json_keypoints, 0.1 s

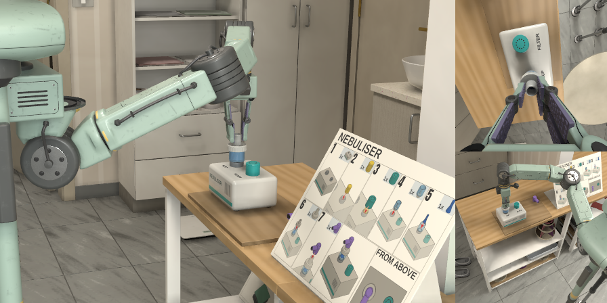R 741 211 174, 0 0 -100, -96 27 0, 21. Camera -118 -1419 624, 44 86 -26, 89 -45 2
{"arm": {"points": [740.8, 210.7, 294.0, 761.2, 205.1, 174.1, 721.3, 216.1, 173.9]}}

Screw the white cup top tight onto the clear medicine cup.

{"arm": {"points": [740.8, 210.8, 294.0, 765.4, 204.0, 174.1, 717.1, 217.4, 173.9]}}
